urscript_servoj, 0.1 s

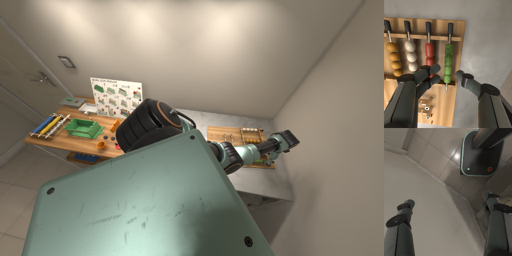R joints -34 6 136 -1 -103 -91, 224 -278 975, -3 -12 -99, -7 99 -11, 126, tips 0 -75 146, 12 74 147, -12 74 147. L joints 35 -7 53 -10 -86 67, 603 191 939, 4 7 -100, -46 -88 -8, 28, tips 0 23 146, 12 -22 147, -12 -22 146. Torso joints 905. Base. Head 66 52. Camera 83 68 1659, 25 56 -79, 91 -41 0
servoj([-0.6016, 0.1098, 2.3730, -0.0257, -1.8035, -1.5801]) # right
rq_move(0) # right
set_thumb([0.000, -0.075, 0.146]) # right
set_index([0.012, 0.074, 0.147]) # right
set_middle([-0.012, 0.074, 0.147]) # right
servoj([0.6166, -0.1201, 0.9201, -0.1755, -1.5038, 1.1663]) # left
rq_move(198) # left
set_thumb([0.000, 0.023, 0.146]) # left
set_index([0.012, -0.022, 0.147]) # left
set_middle([-0.012, -0.022, 0.146]) # left
set_torso([0.905])
set_base([0.000, 0.000, 0.0000])
set_head([1.1487, 0.9160])

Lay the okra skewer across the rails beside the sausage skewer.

servoj([-0.6011, 0.1084, 2.3728, -0.0270, -1.8041, -1.5812]) # right
servoj([0.6218, -0.1135, 0.8865, -0.1702, -1.4753, 1.1678]) # left
set_base([0.000, 0.000, 0.0003])
set_head([1.1461, 0.9156])
